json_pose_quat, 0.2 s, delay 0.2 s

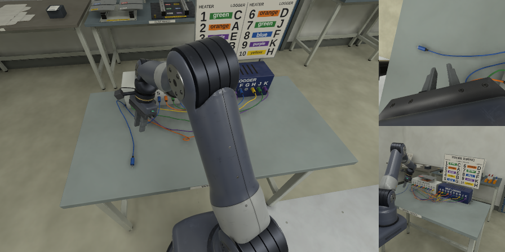R 496 274 96, -20 30 -93, 84 54 -1, 26. Base. Head -9 50. Camera 17 161 648, 63 -11 -77, -15 -99 1
{"arm": {"position": [0.496, 0.274, 0.096], "rotation": [0.161, -0.471, -0.863, -0.085], "gripper": 0.026}, "base": [0.000, 0.000, 0.000], "head": [-0.151, 0.879]}

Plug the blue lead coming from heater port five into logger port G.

{"arm": {"position": [0.447, 0.296, 0.084], "rotation": [0.177, -0.221, -0.958, -0.038]}}
